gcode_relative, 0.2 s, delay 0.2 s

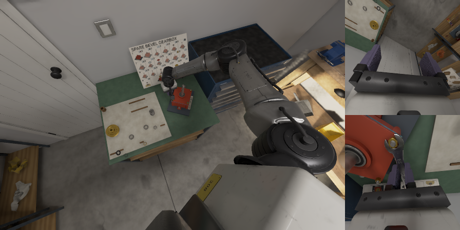R 541 -347 928, 1 0 -100, 36 93 0, 13. L 486 395 1433, 0 0 -100, 0 100 0, 94. Base. Head -45 68. Camera 200 -40 1628, 26 -26 -93, -71 -71 0

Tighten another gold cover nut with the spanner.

T1 G91 G1 X14.1 Y-23.7 Z18.7 A-3.1 B0.7 C-1.5 S8.1
